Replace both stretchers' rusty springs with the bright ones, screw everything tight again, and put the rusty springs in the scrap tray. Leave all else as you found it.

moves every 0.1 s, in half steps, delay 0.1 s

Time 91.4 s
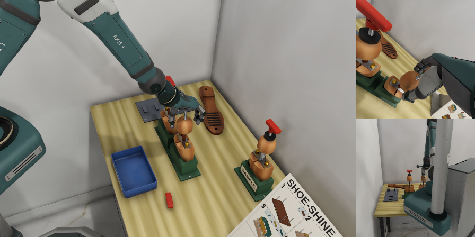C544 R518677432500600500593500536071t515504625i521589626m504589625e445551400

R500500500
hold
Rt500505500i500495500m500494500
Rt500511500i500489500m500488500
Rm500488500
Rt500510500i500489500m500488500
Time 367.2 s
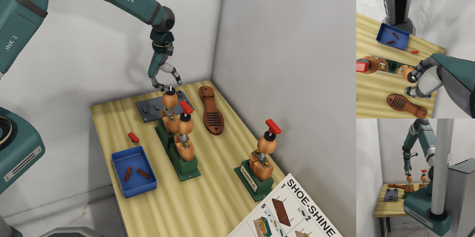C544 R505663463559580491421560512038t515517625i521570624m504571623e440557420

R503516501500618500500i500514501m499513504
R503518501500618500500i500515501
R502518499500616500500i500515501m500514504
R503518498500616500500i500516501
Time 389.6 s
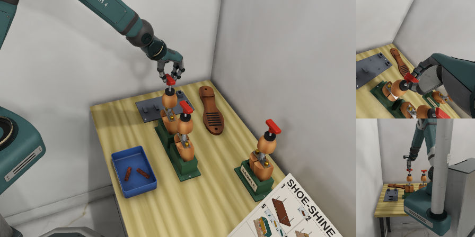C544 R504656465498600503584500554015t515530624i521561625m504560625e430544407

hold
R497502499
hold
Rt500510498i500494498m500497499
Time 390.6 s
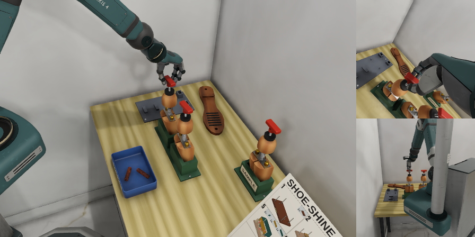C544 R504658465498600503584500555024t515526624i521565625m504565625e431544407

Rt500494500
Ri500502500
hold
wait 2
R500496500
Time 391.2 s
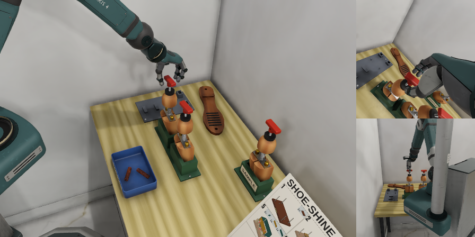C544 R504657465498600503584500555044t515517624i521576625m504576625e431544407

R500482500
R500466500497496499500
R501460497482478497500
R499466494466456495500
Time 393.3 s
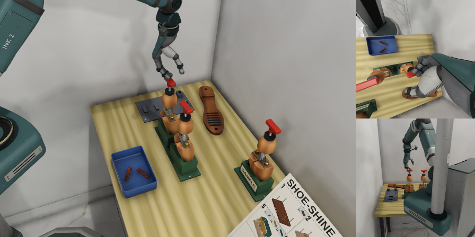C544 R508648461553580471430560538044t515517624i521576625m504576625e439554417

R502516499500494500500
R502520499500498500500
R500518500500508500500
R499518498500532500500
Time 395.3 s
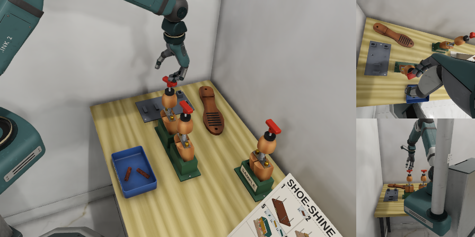C544 R500650466445581521577559475042t515517624i521574625m504575625e441553413

R503518505499618506500i501512500
R505520504498620504500
R507520503499620503500
R507520503499620503500m499512502
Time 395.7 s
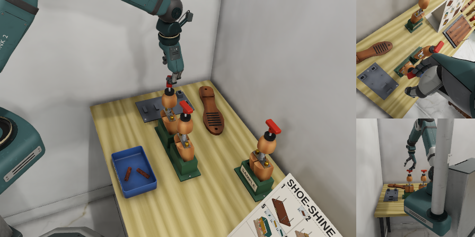C544 R503650468479580557530560426043t515517624i521575625m504575625e438551412

R506520501499616503500
R504520500499604503500
R504518500498588501500i501512501
R507508503500556500500
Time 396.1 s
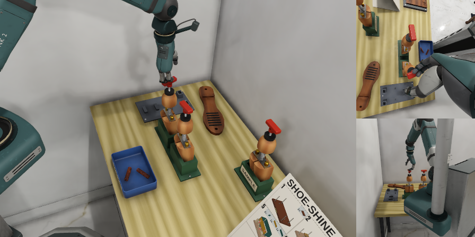C544 R506650468526580554465560428043t515517624i521575625m504576625e437551414

R507498507500524500500
R503494508500490500500
R498492504502458499500i501507500
R493492500502426499500i501504500m499502500
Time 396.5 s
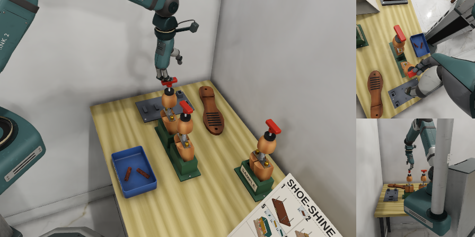C544 R508648468536580547451560437050t515517624i522582626m504583627e437551414

R489494502502402499500i500499500m499499500
R489496502500388500500i499492500m501492499
R491500501500384500500i499491499m501491498
R491502501500382500500
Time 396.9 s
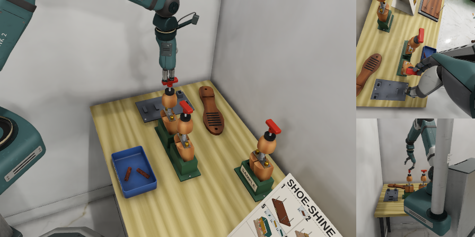C544 R504647469499580560500560420051t515517624i522583626m503584627e437550412

R490502499500384500500i500497500
R491500496500384500500m500499500
R491500494502382499500i500499500
R495502492502382499500
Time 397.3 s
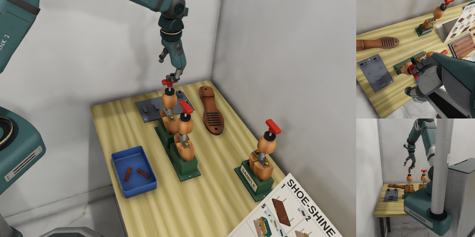C544 R501647468454580538561560449044t515518624i521577626m504577625e439552413

R496502490500382500500
R496502490500384500500
R499500491500384500500
R501500490500382500500
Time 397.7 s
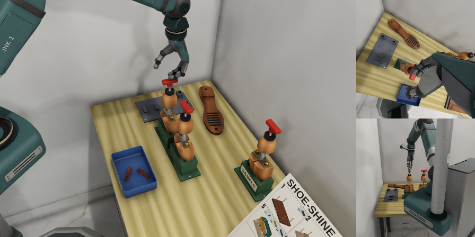C544 R499648464441580489579560514044t515518624i521576625m504577625e441554414

R504502491500382500500
R505502492500382500500
R506502494500382500500
R508500495500382500500
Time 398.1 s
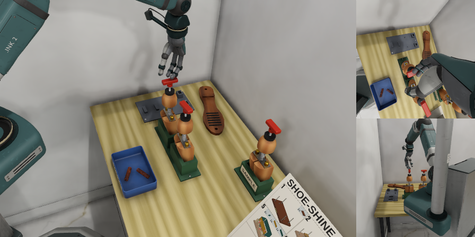C544 R501648460470580448540560569044t515518624i521576625m504577625e442556416

R510500496500382500500
R509502499500384500500
R510502501500384500500
R508500502500384500500
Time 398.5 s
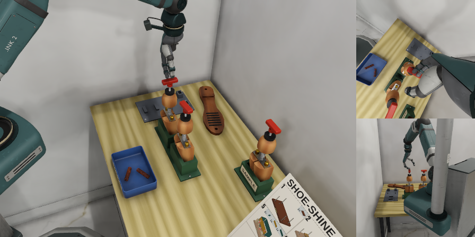C544 R505648460521580444473560575044t515518624i521576625m504577625e441556418

R508500505500382500500
R506500506498382501500
R507500507498384501500
R505500508500390500500
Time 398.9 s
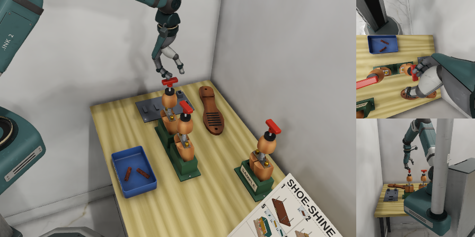C544 R508648462557580479425560527044t515518624i521576625m504577625e438553417

R503502508500398500500
R500502507500422500500
R499500506500446500500
R499500503500472500500
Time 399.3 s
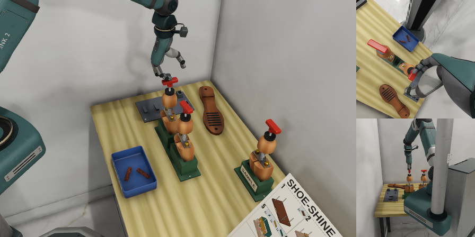C544 R508648465556580522426560471044t515518624i521576625m504577625e437552415

hold
hold
R503508501500500500500
R503516501
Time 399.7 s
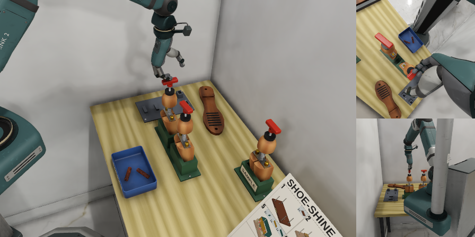C544 R508648466553580529430560462044t515518624i521576625m504577625e437551415

R502518499500508500500
R501518497500520500500
R501516497500544500500
R502516496500570500500i500504501m500505502
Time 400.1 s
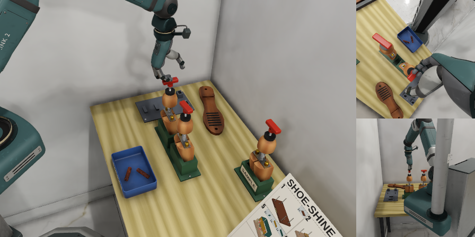C544 R508650465554580525428560466040t515518624i521573625m504572624e437552416

R503514493500594500500i500505501m500506502
R502514492502610499500i500506501m500508502
R500514493501616497500i500507501m500508502
R497516492500618500500i500507501m500509502
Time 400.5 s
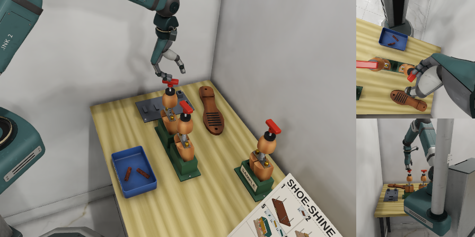C544 R508650463559580488422560516040t515518624i521573625m504572624e439554417

R496516493500618500500i500508501m500509502
R494516494500618500500m500510502
R494516494500618500500i501508501m500510502
R493516497500618500500i501509501m500510502
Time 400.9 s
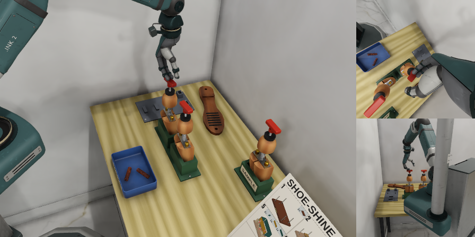C544 R505650460529580448461560570041t515518624i521573625m504573625e441557418

R493518500499620503500m500510502
R493518500499620503500i501510501
R492518503499618503500m499511502
R492518503498618504500
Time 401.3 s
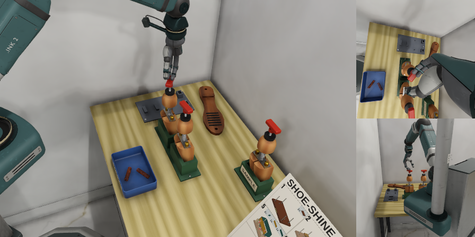C544 R502650461480581444529559575041t515518624i521574625m505574625e443557417

R493518504498618504500i501511500
R494518506498618504500m499511502
R495518508498618504500i501512500m499512502
R498518508498618504500
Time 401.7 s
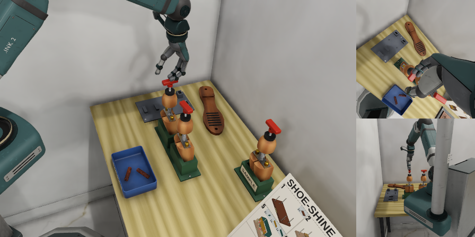C544 R500650463445581480576559528042t515518624i521575625m504575625e442555415

R500518507498618504500
R503518508499618506500i501511501
R503518508499618506500m499512502
R504518507498618504500
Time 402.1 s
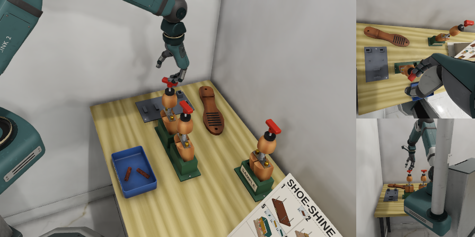C544 R501650467449580531570560461043t515518624i521576625m504575625e440553413

R505520504498618504500
R507520503499618503500
R507520503499618503500
R506520501499616503500m498511502
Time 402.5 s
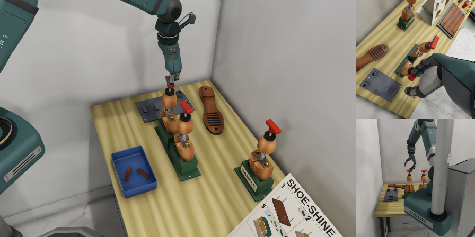C544 R504650468489580560516561422043t515518624i521576625m504576625e438551413

R506520499499606503500
R506518499498592501500i501511501
R507510503500562500500
R506500506500530500500
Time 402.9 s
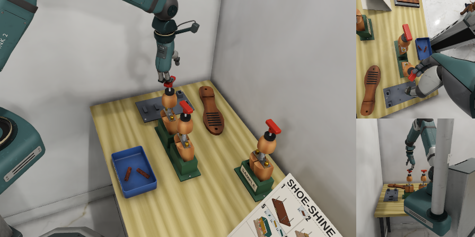C544 R507650467533580550456560433044t515518624i521576625m504576625e437551414

R501496506500496500500
R498492504500466500500i501507500m499506501
R494492501502434499500i501504500m500503500
R491494501502406499500i500498500m501497499
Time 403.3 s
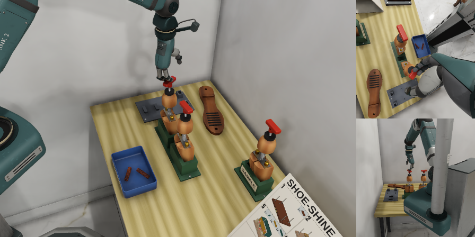C544 R508648468533580550455560433052t515518624i522584626m503585627e437551414

R489498502500392500500i499492500m501492499
R489500502500386500500i499491499m501492498
R491502501500384500500m501494499
R490502499500384500500
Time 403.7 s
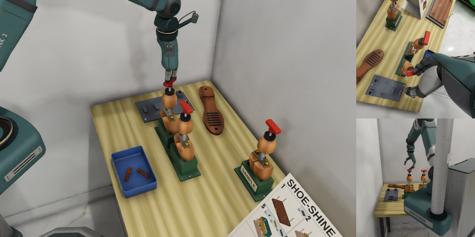C544 R504648469490580559513560421047t515517624i521579626m504579626e437550412

R491502496500384500500i500499500
R492502495502384499500
R493502493500384500500
R495502492500382500500
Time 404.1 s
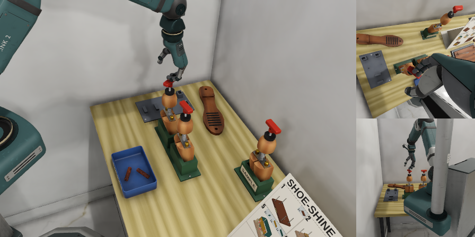C544 R500648467448580531568560459044t515518624i521576625m504576625e440552413

R496502490500382500500
R498502489500384500500
R501502490500384500500
R502500492500386500500
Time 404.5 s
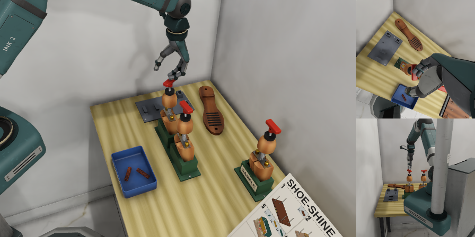C544 R499648463443580481576560526044t515518624i521576625m504576625e442555415

R505502492500390500500
R505502492500400500500
R504502495500422500500
R503500498500448500500
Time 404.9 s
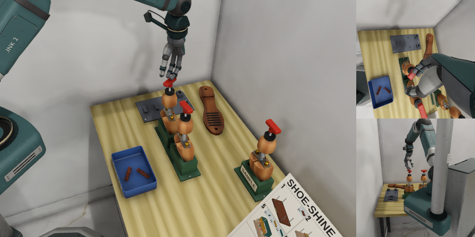C544 R502649460474580445534560572044t515518624i521576625m504576625e442557417

R503500498500472500500
hold
hold
hold
